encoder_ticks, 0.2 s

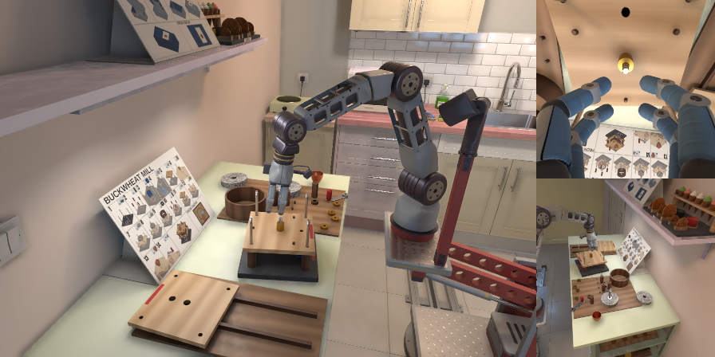R joints -39 21 90 -4 62 -61, 771 355 189, 13 2 -99, -21 98 -1, 31, tips 18 -23 147, 18 24 147, -18 23 146, -18 -23 146. Torso joints 338. Base. Camera 554 1312 746, 22 -88 -43, -97 -25 1
1606,2291,3074,2000,2752,1351,31,18,-23,147,18,24,147,-18,23,146,-18,-23,146,338,0,0,2048

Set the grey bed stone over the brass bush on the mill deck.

1610,2280,3048,2002,2788,1344,39,18,-28,147,18,29,147,-18,28,146,-18,-28,146,338,0,0,2048
